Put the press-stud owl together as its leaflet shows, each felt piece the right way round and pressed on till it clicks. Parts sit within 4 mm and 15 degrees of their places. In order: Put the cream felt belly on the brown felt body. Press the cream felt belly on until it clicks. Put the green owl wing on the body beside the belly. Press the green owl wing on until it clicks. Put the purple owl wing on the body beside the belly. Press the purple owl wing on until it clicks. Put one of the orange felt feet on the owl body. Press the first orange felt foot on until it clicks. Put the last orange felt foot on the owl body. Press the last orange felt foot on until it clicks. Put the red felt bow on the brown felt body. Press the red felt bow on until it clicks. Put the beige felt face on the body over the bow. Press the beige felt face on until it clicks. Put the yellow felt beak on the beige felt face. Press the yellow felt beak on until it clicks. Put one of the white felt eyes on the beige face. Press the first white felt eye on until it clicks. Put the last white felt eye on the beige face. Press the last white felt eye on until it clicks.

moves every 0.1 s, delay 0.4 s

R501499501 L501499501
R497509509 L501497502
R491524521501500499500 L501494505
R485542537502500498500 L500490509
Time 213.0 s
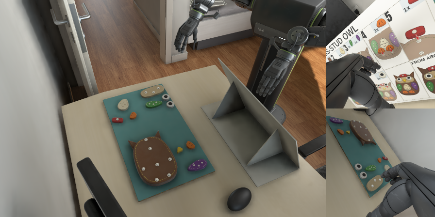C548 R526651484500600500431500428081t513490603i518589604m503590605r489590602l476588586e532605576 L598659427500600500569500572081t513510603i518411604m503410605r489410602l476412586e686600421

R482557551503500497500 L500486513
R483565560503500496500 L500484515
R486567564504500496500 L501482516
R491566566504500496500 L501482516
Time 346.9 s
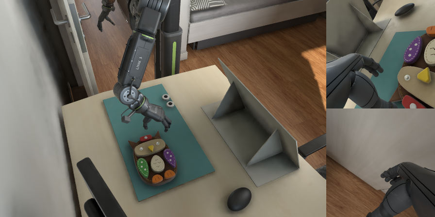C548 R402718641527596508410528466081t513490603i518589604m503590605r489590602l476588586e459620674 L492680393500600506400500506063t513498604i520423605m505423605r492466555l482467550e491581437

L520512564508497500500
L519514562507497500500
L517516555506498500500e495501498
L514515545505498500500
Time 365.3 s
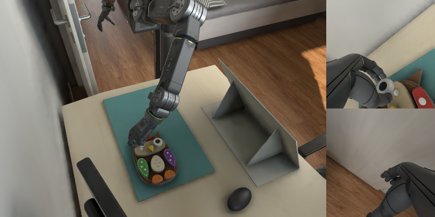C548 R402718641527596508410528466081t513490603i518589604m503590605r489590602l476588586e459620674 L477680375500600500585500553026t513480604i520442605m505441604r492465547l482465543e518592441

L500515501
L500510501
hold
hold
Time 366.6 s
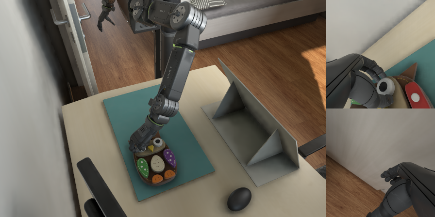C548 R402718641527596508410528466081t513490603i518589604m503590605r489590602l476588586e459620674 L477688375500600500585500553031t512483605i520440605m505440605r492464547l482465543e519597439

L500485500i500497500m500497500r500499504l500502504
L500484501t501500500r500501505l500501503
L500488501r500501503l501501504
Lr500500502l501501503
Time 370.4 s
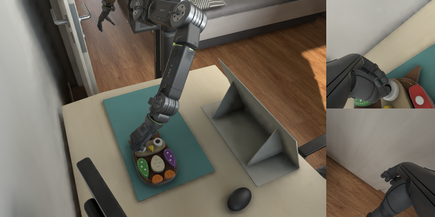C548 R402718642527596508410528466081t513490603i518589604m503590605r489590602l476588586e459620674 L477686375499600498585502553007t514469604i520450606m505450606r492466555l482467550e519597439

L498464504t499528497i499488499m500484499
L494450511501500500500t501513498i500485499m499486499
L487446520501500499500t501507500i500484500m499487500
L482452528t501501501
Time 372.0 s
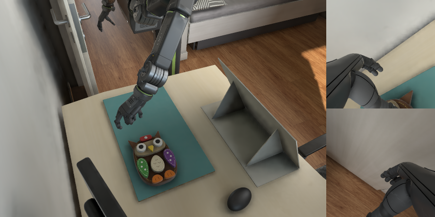C548 R402718641527596508410528466081t513490603i518589604m503590605r489590602l476588586e459620674 L469665387500600501585499553070t513502605i520420606m505420606r492466555l482467550e515576450

hold
hold
hold
hold
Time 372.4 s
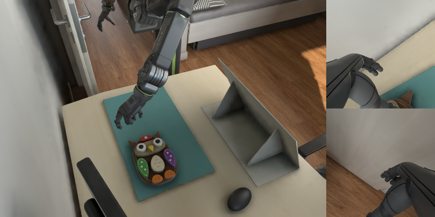C548 R402718641527596508410528466081t513490603i518589604m503590605r489590602l476588586e459620674 L469665387500600501585499553070t513502605i520420606m505420606r492466555l482467550e515576450

done
